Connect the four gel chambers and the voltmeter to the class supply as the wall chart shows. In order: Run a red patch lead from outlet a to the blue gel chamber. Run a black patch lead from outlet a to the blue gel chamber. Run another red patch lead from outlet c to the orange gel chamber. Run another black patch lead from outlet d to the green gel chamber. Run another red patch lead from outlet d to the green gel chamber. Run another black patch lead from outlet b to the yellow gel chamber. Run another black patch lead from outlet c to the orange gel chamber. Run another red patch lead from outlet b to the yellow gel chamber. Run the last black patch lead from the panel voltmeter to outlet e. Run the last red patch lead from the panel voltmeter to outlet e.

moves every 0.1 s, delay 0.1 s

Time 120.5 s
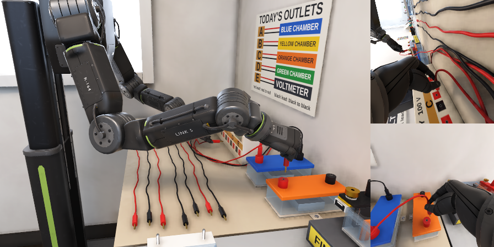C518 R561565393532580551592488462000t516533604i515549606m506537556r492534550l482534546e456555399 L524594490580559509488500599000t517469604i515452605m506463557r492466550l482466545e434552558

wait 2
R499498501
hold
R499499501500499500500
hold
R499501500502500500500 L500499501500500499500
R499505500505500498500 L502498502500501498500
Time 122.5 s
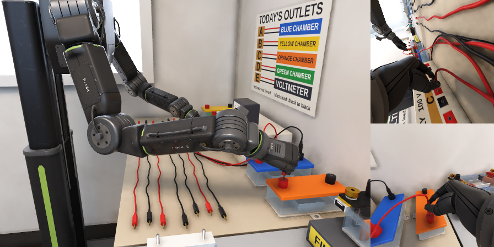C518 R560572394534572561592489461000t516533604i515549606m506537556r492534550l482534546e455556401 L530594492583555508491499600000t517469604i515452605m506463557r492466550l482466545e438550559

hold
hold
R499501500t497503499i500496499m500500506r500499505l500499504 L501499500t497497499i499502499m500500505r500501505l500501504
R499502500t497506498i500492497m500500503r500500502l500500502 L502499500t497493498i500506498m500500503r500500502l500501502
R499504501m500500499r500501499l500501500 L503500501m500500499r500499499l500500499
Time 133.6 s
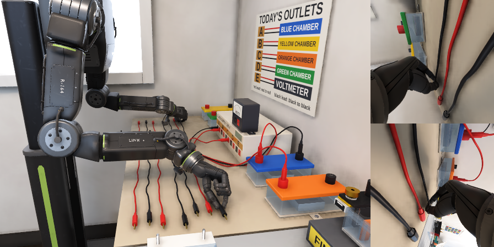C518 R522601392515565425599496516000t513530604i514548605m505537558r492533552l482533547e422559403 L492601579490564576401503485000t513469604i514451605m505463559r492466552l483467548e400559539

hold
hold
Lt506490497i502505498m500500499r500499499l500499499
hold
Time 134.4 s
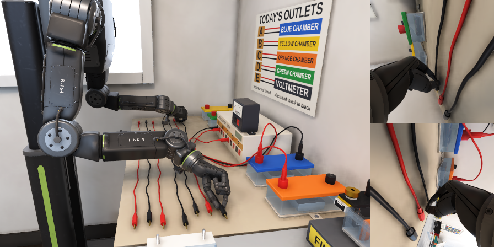C518 R522601392515564425599496516000t513530604i514548605m505537557r492534550l482534545e422559403 L492601579490564576401503485000t518467604i515450605m506463556r492466550l482466546e399559539

hold
hold
hold
Rt505510497i501495498r499501499
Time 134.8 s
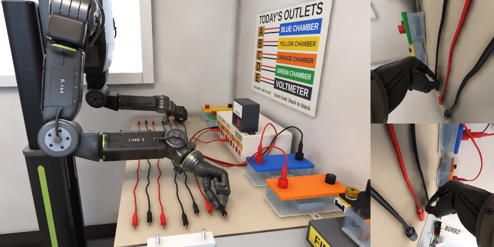C518 R522601392515564425599496516000t513530604i514548605m505537557r492534550l482534545e422559403 L492601579490564576401503485000t517467604i515451605m506463556r492466550l482466546e399559539

Rt506510497
hold
Rt503507498i502493498
Rt500506498
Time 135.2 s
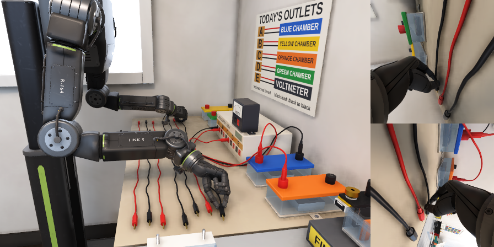C518 R522601392515564425599496516000t518533604i514549605m505537557r491535550l482534545e422559403 L492601579490564576401503485000t517467604i515451605m506463556r492466550l482466546e399559539

Rt498506498i501493498
hold
hold
hold
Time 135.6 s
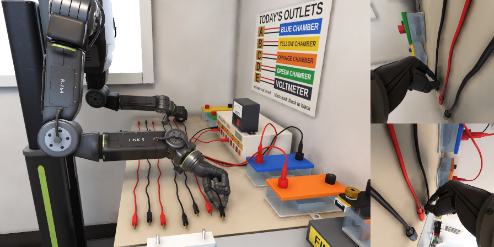C518 R522601392515564425599496516000t517532604i515549605m505537556r491535550l482534545e422559403 L492601579490564576401503485000t517467604i515451605m506463556r492466550l482466546e399559539

R499485504500497500500t501506498 L501486500497500498500t501495498
R498471509500492500500 L505471500494500496500
R497462517499486500500 L510459500490499493500
R495461525499481500500t500506498 L516456499486499490500t500494498
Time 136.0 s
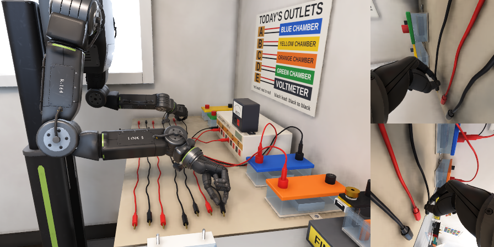C518 R522597394517565426598496519000t517532604i514549605m505537556r491535550l482534545e421559401 L493597579491566575401504484000t518467604i515451605m506463556r492466550l482466546e399559540

R495464532499478499500t499506498 L521456499483498489500t499494498
R495469538499476499500 L526458498482498488500
R495473542499476499500 L530461498481498488500
R495477544499475500500 L532464498481498488500
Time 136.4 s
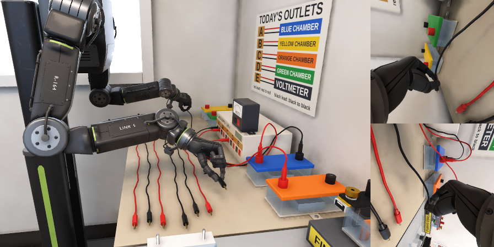C518 R521585403534563431591496541000t517532604i514549605m505537556r491535550l482534545e418556394 L499583579498579562403513481000t517467604i515451605m506463556r492466550l482466546e403559543

R496481546499475499500 L534466497481498489500
R496484547499475499500 L535468497481498489500
R496487548499476499500e515494483 L536471497480498489500
R497489549499476499500 L537472497480498489500
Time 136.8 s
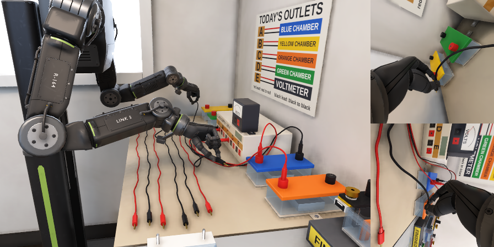C518 R521578419552562442576496564000t516532604i514549605m505537556r491535550l482534545e419553388 L511573577508590544405520475000t517467604i515451605m506463556r492466550l482466546e414560544

R497492549499475500500 L538475497480498490500
R497494549499475500500 L539476497480498491500
R498497549499475500500 L539478496479497491500e539490506
R498499549500475499500 L539479496479497491500e535487512
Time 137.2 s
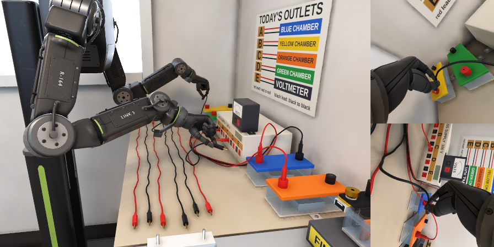C518 R520575435567561457556497583000t516532604i514549605m505537556r491535550l482534545e425552383 L524565576518596522409524467000t517467604i515451605m506463556r492466550l482466546e428558545

R499501548500475499500 L539482496480496491500e534486511
R500503549499475499500 L539484496480496492500
R501507548499475500500 L540487496479495492500e535486501
R502510547499475500500 L541489496479495492500e532484505
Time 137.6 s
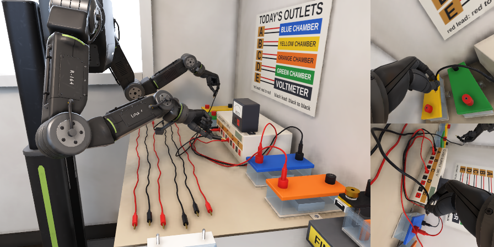C518 R520575452577560476531498595000t516532604i514549605m505537556r491535550l482534545e434551382 L537559574526596501413524458000t517467604i515451605m506463556r492466550l482466546e439554548

R504514546499475500500 L540493496479495493500e531484504
R505517545500475500500 L540496496480495493500e528483505
R507523542500475500500 L538503496480494493500e525484504
R508527537500476499500 L536510496480494493500e523485501
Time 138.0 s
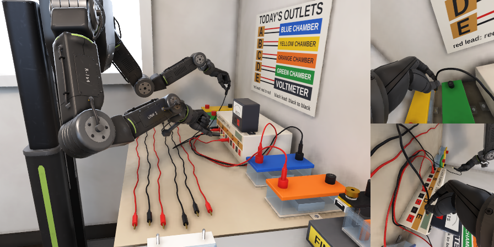C518 R521579468580560498504499600000t516532604i514549605m505537556r491535550l482534545e447550383 L552556572534592480417520448000t517467604i515451605m506463556r492466550l482466546e450549549

R509530528499479499500 L530517497482494494500e519489497
R510529519499482500500 L524521498485495495500e514492499
R509525511 L515520499490496496500e508494502
R507519505500494500500 L508517499e503496505
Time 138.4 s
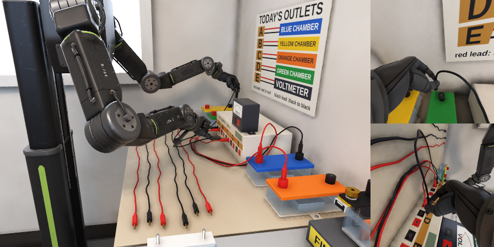C518 R524588480579559517479500598000t516532604i514549605m505537556r491535550l482534545e461547386 L563560571542583464422513439000t516467604i515451605m506463556r492466550l482466546e456545549

R504512503 L503511500
R502507501 L500507500
R501503500 L500503500500500500500
hold
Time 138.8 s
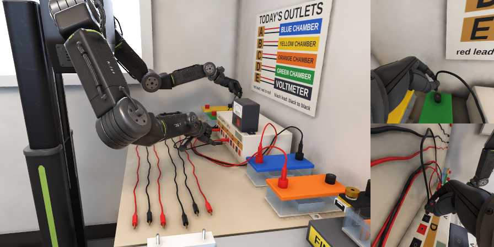C518 R526594482578559521474500597000t516532604i514549605m505537556r491535550l482534545e465545388 L566565571545580461423512437000t516467604i515451605m506463556r492466550l482466546e457544551

hold
R499500500
hold
hold
R503500499500497498500 L498506500496500498500
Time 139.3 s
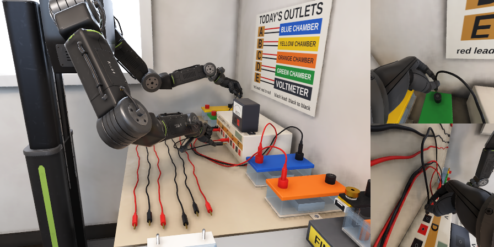C518 R526594482578559521474500597000t516532604i514549605m505537556r491535550l482534545e465545388 L566565571544581461423512437000t516467604i515451605m506463556r492466550l482466546e457544551

R507501499501494495500 L498512500493500497500
R509501499 L498513500
R507500499 L499510500
R506499500500498499500 L499507500
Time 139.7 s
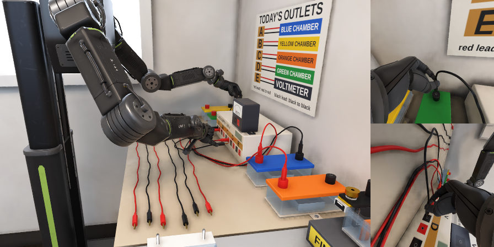C518 R528594482579556525469501595000t516532604i514549605m505537556r491535550l482534545e468544387 L566569571546577456423510437000t516467604i515451605m506463556r492466550l482466546e456544551

R505499501 L498506499499500500500
R506499501 L498506499
R505499501500500500500 L499505499
L499504500
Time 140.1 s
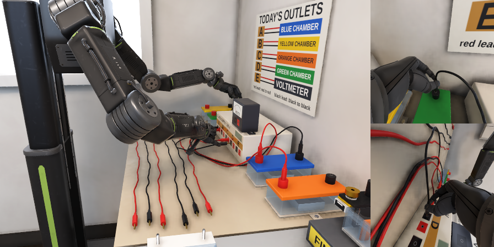C518 R530594482579555526468501595000t516532604i514549605m505537556r491535550l482534545e471542388 L566571571546577455423509437000t516467604i515451605m506463556r492466550l482466546e456544551

R501499500
hold
hold
R501500500t497502499i499497499m500500506r500499505l500499504 L499501499t497499500i499501500m500500505r500501505l500501504
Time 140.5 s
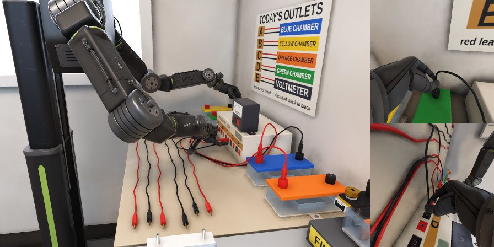C518 R531594482579555526468501595000t516532604i514549605m505537556r491535550l482534545e472542388 L566572571546577455423509437000t516467604i515451605m506463556r492466550l482466546e456544551

R503500500t497506498i500493498m500500503r500499503l500499502 L499503499t497496499i499505499m500500503r500500503l500500502
R504500501m500500499r501500500l501500500 L500504499i499505498m500499500r500499500l500499500
R506499501t499507498m500500497r500500498 L500506499t499493498i501507498m500500497r500500498l501499498
R509499502t499509497i501491497m500500497r500500498l501501498 L500509499t499492497i501508497r500500498
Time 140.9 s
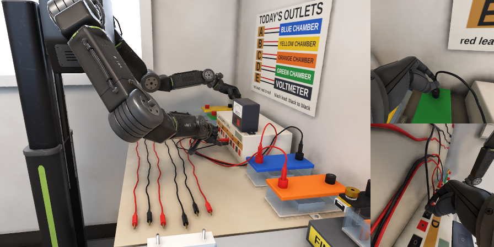C518 R532594482579556526468501595000t515532604i513548605m505537558r492534552l482533547e472541389 L565572571547577455423510437000t515468604i513451605m506463558r492465552l482466547e456544550

R512499502t499510497i502489496m500500497r500500498l500500498 L500512500t499490496i501510496m500500497r500500498l500500498
R513500502t499511496i502488495r500500498l500500498 L500513500t500489496i502511496r500500498
R513499501t499512495i503486494m500500498r500500498 L499514499t499488495i502513495m500500498r500500498l500500498
R515500501t498514494i502485493m500500498r500501498l500501498 L499516499t499487495m500500498r500500498
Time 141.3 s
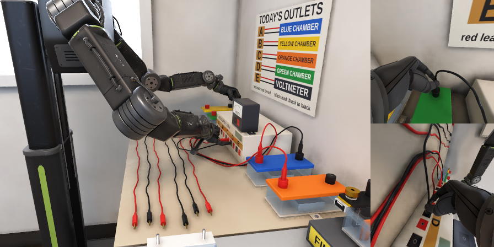C518 R534594483579556526468500595000t516533604i513548605m505537555r492534549l482534545e474540390 L565574571547576455423510437000t516467604i514451605m506463555r492466550l482466545e457544550

R516501502t497513495 L501517499l500499498
Ri503484494m500501498 L501517499m500499498r500499498
Rt498513495i503484494r499501499
hold
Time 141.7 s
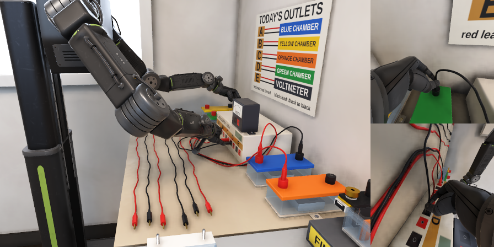C518 R535594483579556527468500595000t517535603i514549605m505538553r492535548l482535543e477539391 L565575571548576456424511436000t517466603i513451605m506462553r492465548l482465543e457544550

hold
R507502501 L500509499
R503501500 L500505500
R499501500 L501501500r499499500
R496501499 L500498500
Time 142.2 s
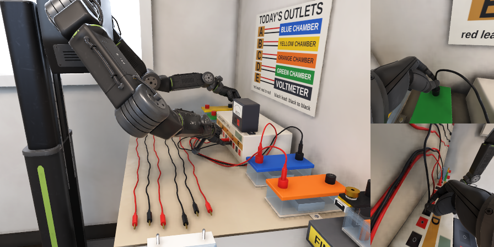C518 R535594483579556526468500595000t517535603i514549605m505538552r491536547l482535543e476539390 L565575571547576456424511436000t517466603i513451604m506462553r492465547l482465543e457544550

L500497499
hold
hold
Lt499489495i502510496
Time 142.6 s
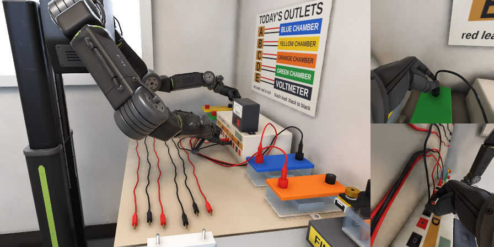C518 R534594483579556526468501595000t516534604i513549605m505538552r491536547l482535543e475540390 L566575571546577455423509437000t516467604i513451605m506462553r491464547l482465543e457544550

R498500499t500509497i502489497 Lt499494497i501506498
Rt499507497i501491497 Lt499496498i501504499
Rt500509496i502489496 Lm500500501
Rt500511496i502487495
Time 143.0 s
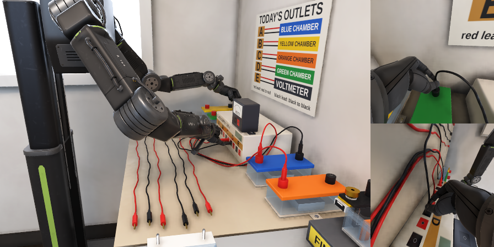C518 R534594483579555526468501595000t515534604i513549605m505538552r491536547l482535543e474540389 L566575571546577455423509437000t515467603i513451605m506462553r491464547l482465543e456544550

Rt501513495i503486495 L498498499r500500501l500500501
Rt501514494i503485494
hold
hold
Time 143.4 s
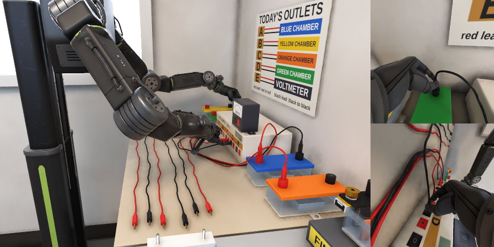C518 R534594483579555526468501595000t516534604i514549606m505538552r491536547l482535543e474540389 L566575571546577455423509437000t515467603i514450605m506462553r491464548l481465544e456544550

Rt500507497i500492497 Lt500497499i500502499
Rt500499500i500499500 Lt501500500i500501500
Rt500499500i500501500 Lt500501500i500499500
Rt500498500i501502500 Lt500502500i500498500
Rt500498500i500502500 Lt500503500i500498500
Rt500497500i500502500 Lt500503500i500498500
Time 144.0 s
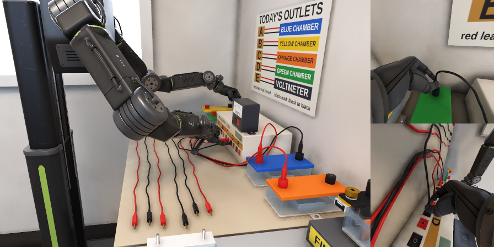C518 R534594482579556526468501595000t515532604i514551606m505538552r491536547l482535543e474540389 L566575570546577455423509437000t515468603i513449605m506462553r491464548l481465544e456545550

Rt499494501i499503500m500499504r500500501l500500502 Lt499504500m500501502r500500501l500500501
Rt498494501m500498506r500498505l500499503 Lt498504501m500501504r500501504
Rm500499507l500498505 Lt498504501i499499500m500500504r500500503l501502503
Rm500500504r500499503 Lm500500504r500501505l501501503
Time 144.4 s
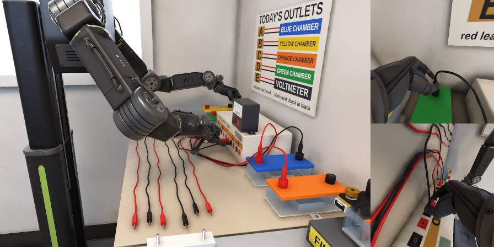C518 R534594482579556526468501595006t515527604i513554606m505537556r491535549l482534544e474540389 L566575570546577455423509437005t514473604i513447605m506463555r491465550l481465545e456544550

Rm500501503r500500502l500500502 Lt499502500m499499503r500502503
Rt499499500m500500502l501500501 Lm499500502r500501503l500500501
R495495499500501500500r500500502l501500501 L496494501501500500500m500500502l500500501
R488487496500503500500m500500502l501500501 L491486504502501499500l500500501
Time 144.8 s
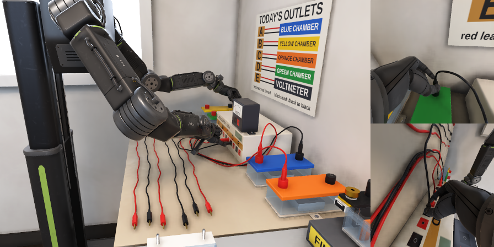C518 R534594482579555526468501595008t513525605i513555606m506537560r491534553l481533548e474540389 L566575570546577455423509437009t513476604i513446605m505463559r491466554l482466547e456544550

R481480491500508501500r500500502l500500501 L481479508506503499500m500500502r500500501l500500501
R476475486500514502500l500500501 L468475512512505499500l500500501
R477474479500520503500 L458477513517507499500
R479475473500523503500 L452483513520508499500m500500501
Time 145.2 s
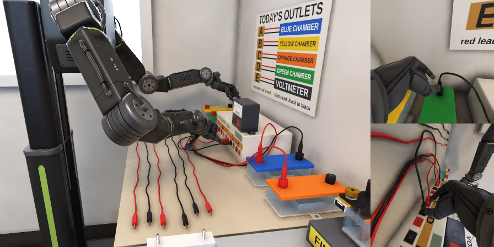C518 R529589480580557520475500597009t513524605i513555606m506537562r491534555l482533549e466544386 L561570573546579459422514439009t513476604i513446605m505463561r491466555l482466549e451547552

R482478468500524503500 L449491511521509499500
R485480465500525503500 L449497509522508499500
R487483462500525503500 L449502508523507500500
R488486461500525502500 L449505507523506501500
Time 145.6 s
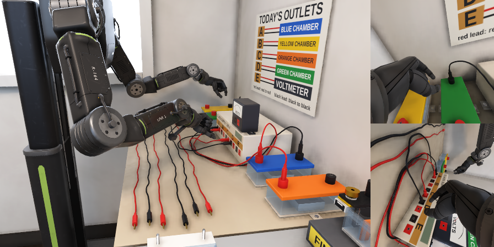C518 R523582470580560500500500600009t513524605i513555606m506537562r491534555l482533550e450550384 L545566577544586475417527451009t513476604i513446605m505463562r491466556l482466549e436551558

R488488460499525502500 L450507506523505502500
R489490459499525502500 L452508505523504503500
R491492459499525501500 L454509504523502504500
R492494458499525501500 L456511503523501505500
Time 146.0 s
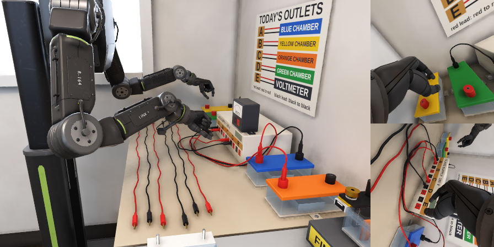C518 R520578457575562478527500596009t513524605i513555606m506537562r491534555l482533550e437552385 L528568580541591496414537465009t513476604i513446605m505463562r491466556l482466549e418553560

R493496457499524501500 L458511502523500507500
R494498457500524501500e469504511 L460512502522499508500
R494500457500524500500e471504513 L462512501522498510500
R495502457500525500500e473504514 L464513501521498511500
